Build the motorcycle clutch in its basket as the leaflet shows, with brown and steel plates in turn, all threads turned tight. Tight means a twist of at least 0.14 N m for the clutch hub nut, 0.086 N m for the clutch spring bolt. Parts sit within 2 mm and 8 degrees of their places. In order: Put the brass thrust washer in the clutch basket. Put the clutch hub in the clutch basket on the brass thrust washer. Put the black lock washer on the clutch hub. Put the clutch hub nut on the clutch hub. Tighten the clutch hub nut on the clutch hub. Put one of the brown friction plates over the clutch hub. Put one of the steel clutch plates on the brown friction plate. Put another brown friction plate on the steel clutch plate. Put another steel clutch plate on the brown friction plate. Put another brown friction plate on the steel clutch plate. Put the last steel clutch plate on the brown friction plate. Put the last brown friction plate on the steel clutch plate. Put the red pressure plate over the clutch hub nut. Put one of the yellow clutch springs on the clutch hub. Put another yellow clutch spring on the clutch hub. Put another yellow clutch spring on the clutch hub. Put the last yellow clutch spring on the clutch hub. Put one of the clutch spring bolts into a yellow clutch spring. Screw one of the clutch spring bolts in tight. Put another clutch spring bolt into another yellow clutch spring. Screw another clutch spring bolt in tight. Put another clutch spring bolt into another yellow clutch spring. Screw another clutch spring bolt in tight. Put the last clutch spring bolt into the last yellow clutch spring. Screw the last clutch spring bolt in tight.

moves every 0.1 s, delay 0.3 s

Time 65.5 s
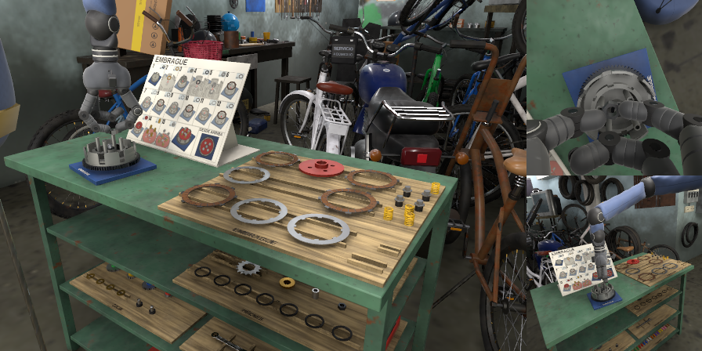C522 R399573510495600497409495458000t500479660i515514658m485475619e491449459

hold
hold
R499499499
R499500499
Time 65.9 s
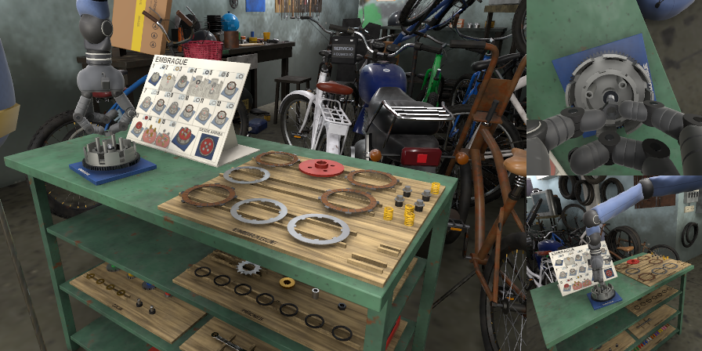C522 R395574513495600498409495458000t500479660i515514658m485475619e485451461

R499505499
R499509499
R499511499e497506500
R499508499
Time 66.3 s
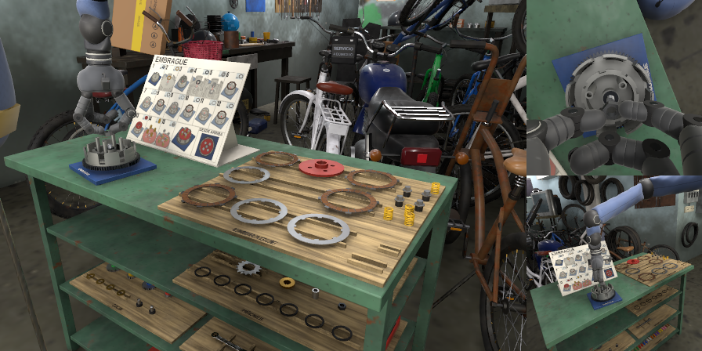C522 R395575513495600498409495458000t500479660i515514658m485475619e485452461

R499504499
hold
hold
hold
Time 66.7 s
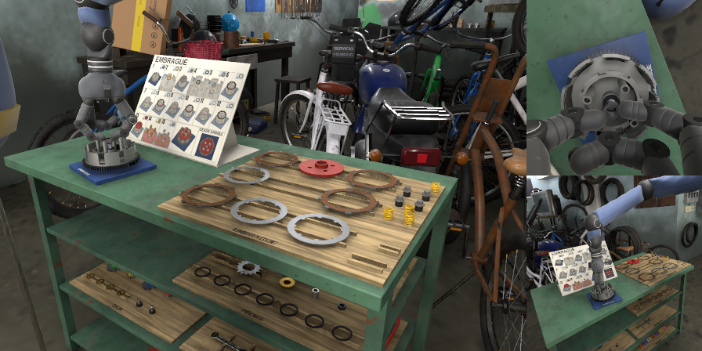C522 R395579513495600498409495458000t500479660i515514658m485475619e485453461

R499502499
R499506499
R499507499
R499505499
R499502499
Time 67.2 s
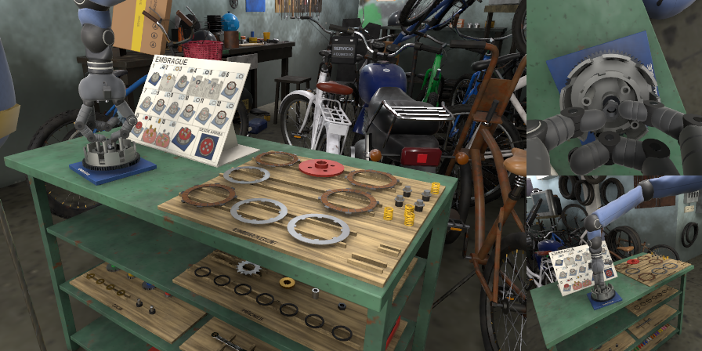C522 R395580513495600498409495458000t500479660i515514658m485475619e485454461

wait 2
Rt500493502i500504501
Ri500505502
Rt500493502
Rt500492504i500505503
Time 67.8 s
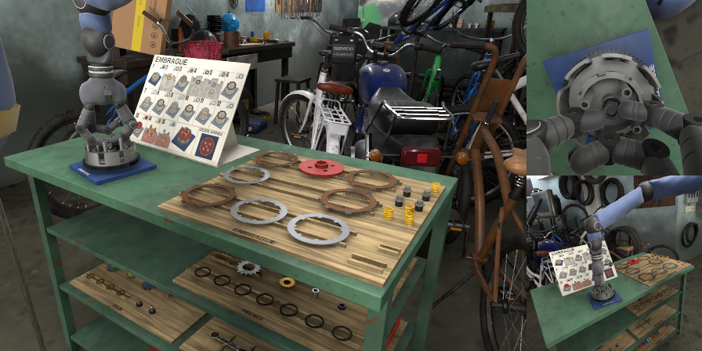C522 R395582513495600498409495458000t500479660i515514658m485475619e484456461

R499499500t500492503i500505502
Rt500492503i500505502
Rt500492503i500505502
Rt500491503i500505502
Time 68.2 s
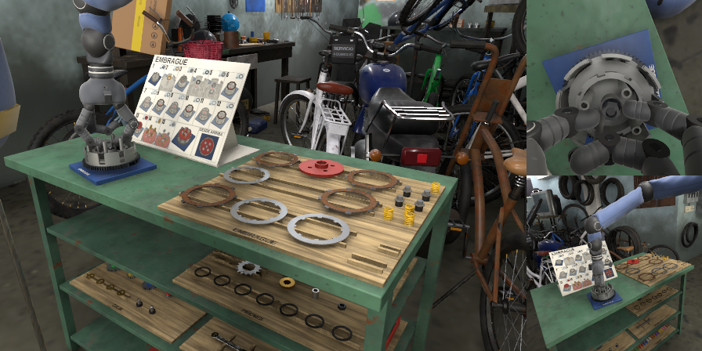C522 R395582513495600498409495458004t500470663i515519660m485475619e484456461

R499499499t500491502i500505502
Rt500491502i500505502
Rt500491502i500505502
Rt500491502i500505502
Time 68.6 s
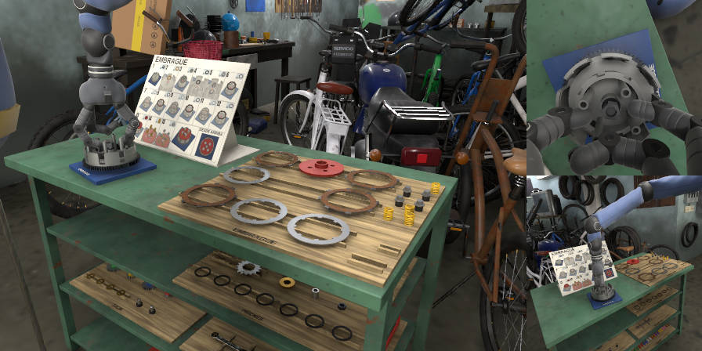C522 R395582513495600498409495458016t500462666i515525662m485475619e484456461

R500499500t500480506i500514504
R500492500499500500500t500479505i500513504
R501484500t500477505i500511504
R500477500t500478502i500508503
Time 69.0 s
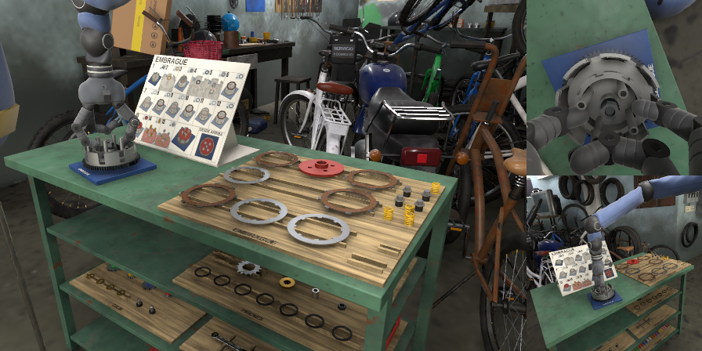C522 R395582513495600498409495458023t500458667i515531665m485475619e484456461

R500472500500498500500t500484503i500507503
R503480504501490499500t500488503i500506503
R508492509502482497500i500505503
R510498513502478497500i500505503e489486503
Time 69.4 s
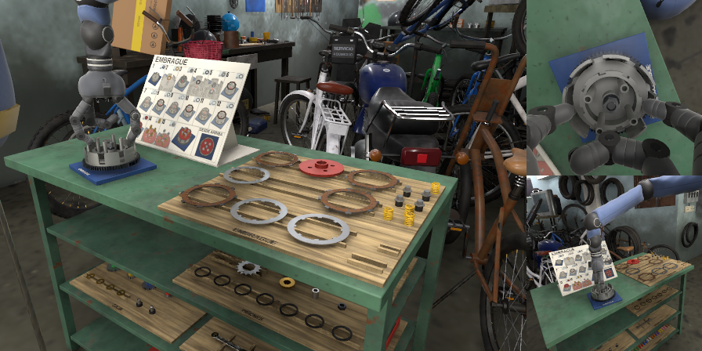C522 R395577513495600498409495458054t500434673i515545670m485475619e485452461

R510498512502478497500t500500501i500506503
R506499507501486498500t500501501i500506502
Ri500507502
Rt500501500i500507502
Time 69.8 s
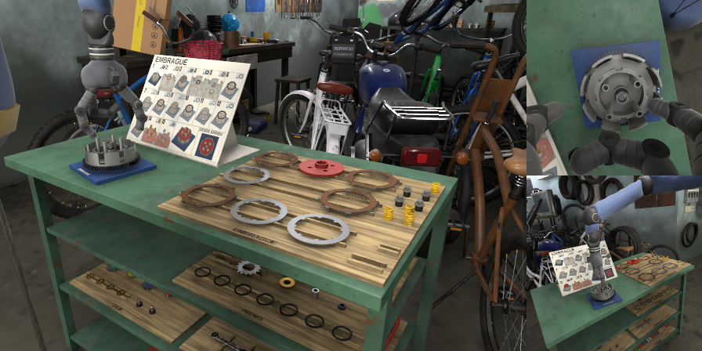C522 R398572516498600499421498439070t500422675i515553674m485475619e484446461

Rt500501500i500507502
Ri500507501
Rt500501500i500505501
hold
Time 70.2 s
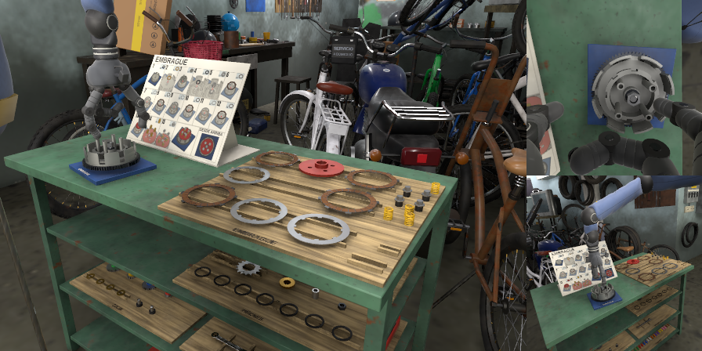C522 R400572518500600500429500430073t500423676i515561677m485475619e482443461

hold
hold
R500509499
R500518498
R499520498
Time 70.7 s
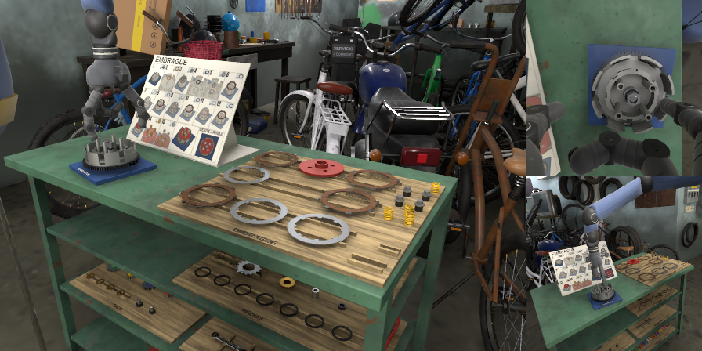C522 R400572518500600500429500430076t500424676i515569678m485475619e482443461

R499514499t500501500
R499507500
R499502499
hold
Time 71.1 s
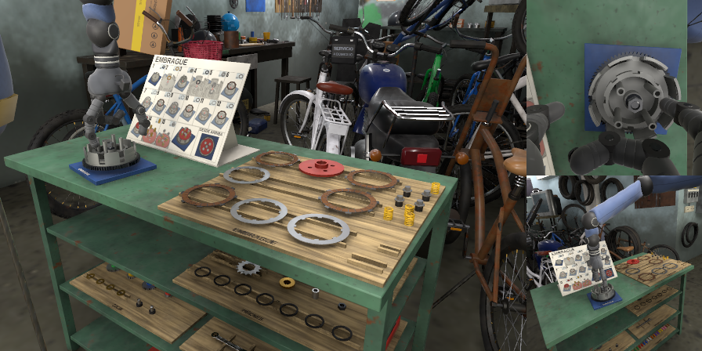C522 R400578518500600499429499430076t500424676i515569678m485475619e482447462

hold
R499500500
R502500502i500499499
R512499512i500499499
R521499521
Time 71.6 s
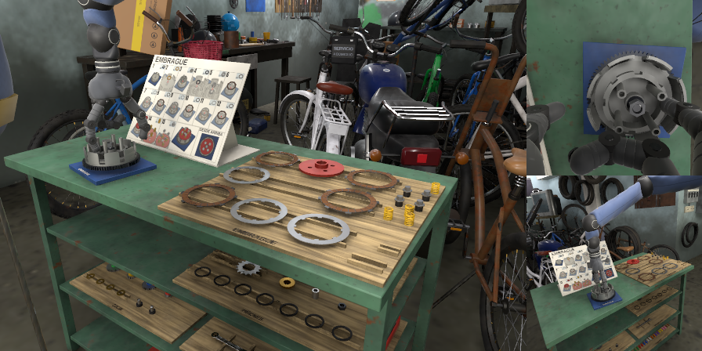C522 R400580518500600500429500430075t500424676i515569678m485475619e482449462

R516500519i500494501
R503500510
R496498507501500499500i500482504
R493498505
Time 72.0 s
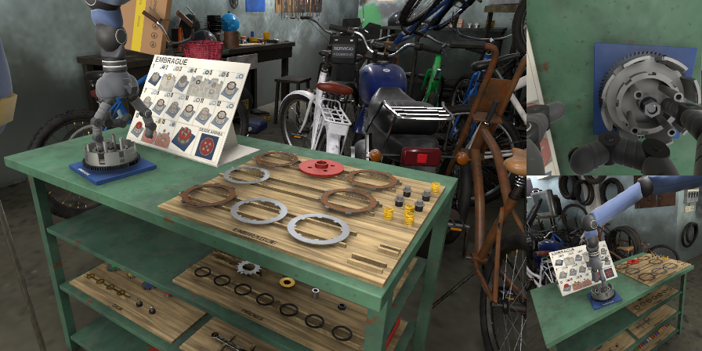C522 R406580524499600499428499430079t500425676i515577676m485475619e483449461

R485499492
R480499479
R486499478t500499500i500488502
R499498487t500497500
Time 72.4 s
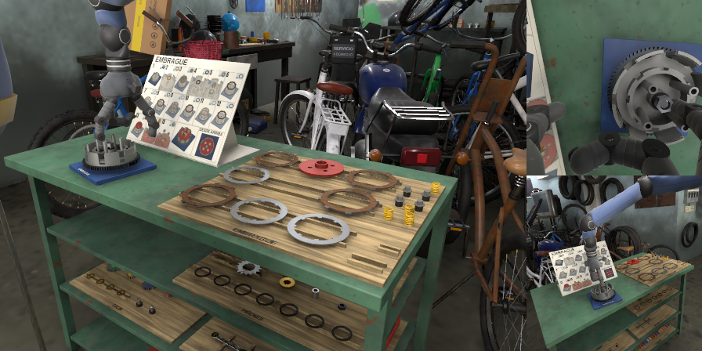C522 R404580525500600499429499430079t500425676i515576677m485475619e480450462

R515498505t500496500i500498500
R522499519t500498500e503497499
R515499519e498499500
R503498513
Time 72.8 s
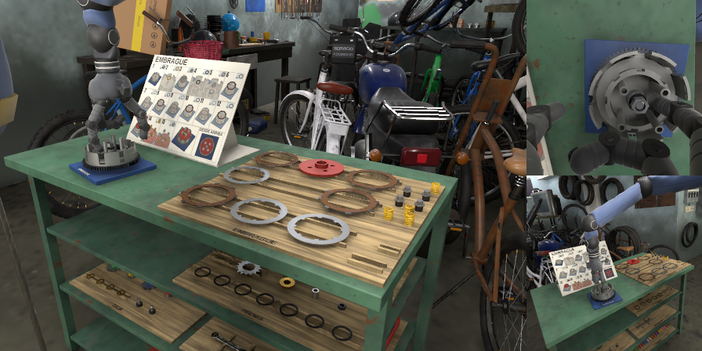C522 R400580519500600500429500430072t500423676i515560680m485475619e481450462

R497498509
R495498505t500501500
R487498492
R480498479t500501500
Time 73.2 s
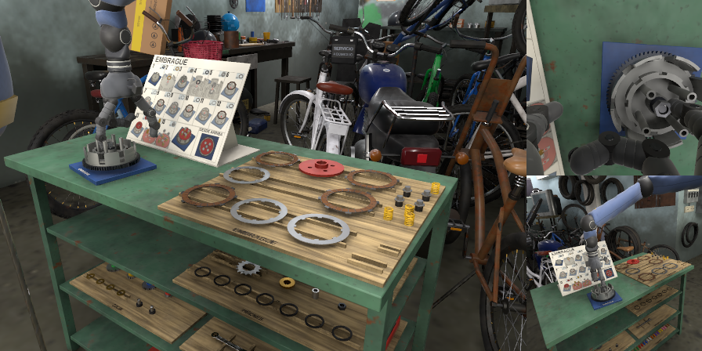C522 R405580524500600499429499430083t500421676i515578677m485475619e482449462

R486499478t500501500i500487502
R499499487i500495501
R515499506t500501500
R522499519
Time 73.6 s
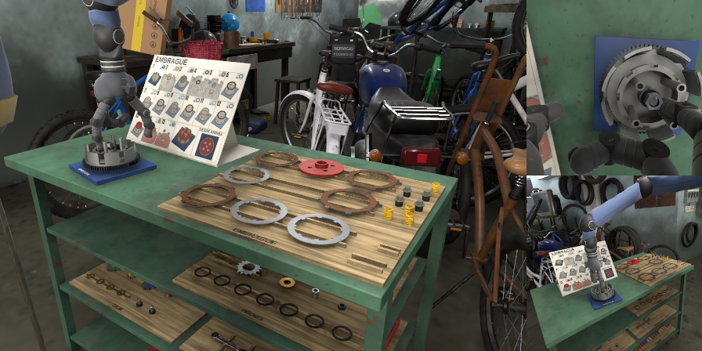C522 R401580522500600500428500430075t500422676i515563679m485475619e480450462

R515499519
R504498513i500488501
R497498509t500501500
R495498505
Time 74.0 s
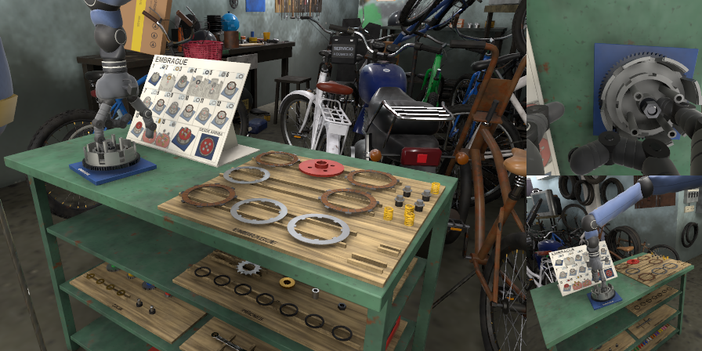C522 R405580522500600500429500430077t500423676i515570679m485475619e483450461

R487498492e492500502
R481498479t500499500e494500502
R486498478t500497500e499499500
R499499487i500495501
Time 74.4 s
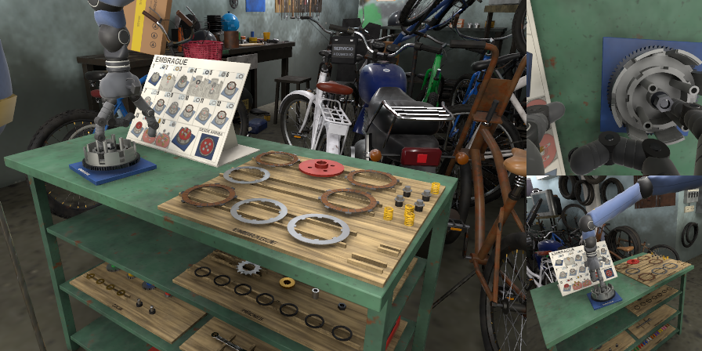C522 R404580525500600499429500430079t500424676i515577677m485475619e480450462

R515498506t500498500
R522499519
R515499519
R504499513t500501500
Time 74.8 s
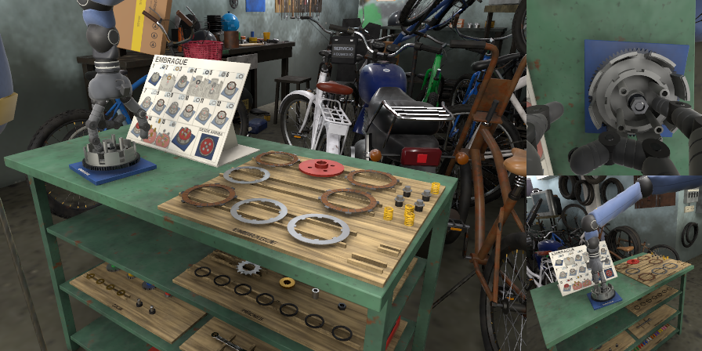C522 R400580519500600500428500430073t500422676i515558680m485475619e481449462

R497498509i500481502
R495498506
R487498493t500501500
R481498479
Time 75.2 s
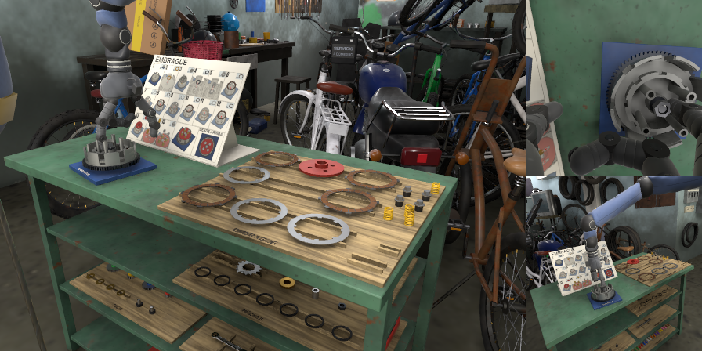C522 R405580524500600499429499430083t500421676i515578678m485475619e482449462

R487499478t500501500
R499499488t500501500i500495501
R514498506
R522498519t500501500
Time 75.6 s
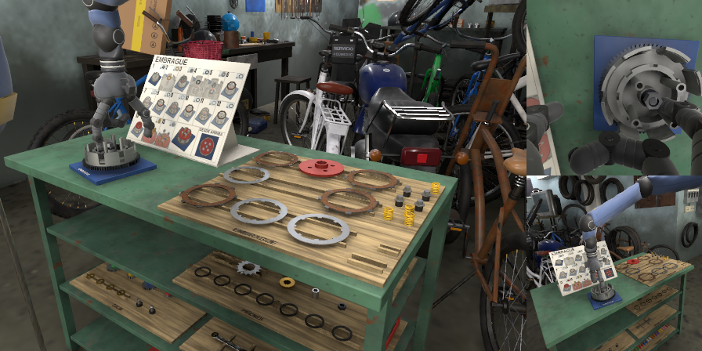C522 R401580522500600500428500430074t500422676i515562680m485475619e480450462

R515499518
R504499513i500487501e492498502
R497498510e489499503
R495498506t500501500
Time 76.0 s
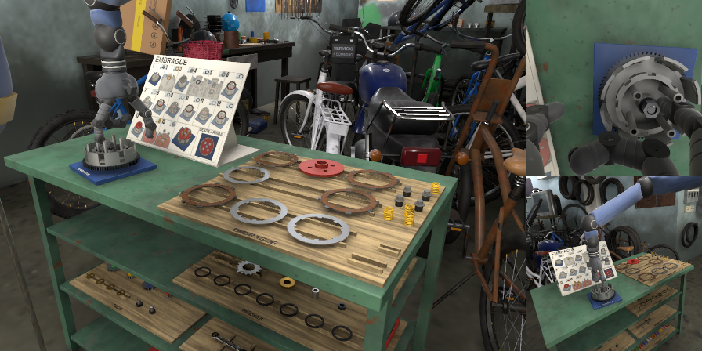C522 R404580522500600500429500430076t500423676i515569679m485475619e483450461

R488498492
R481498479t500499500
R486499478t500497500
R499499487i500494500
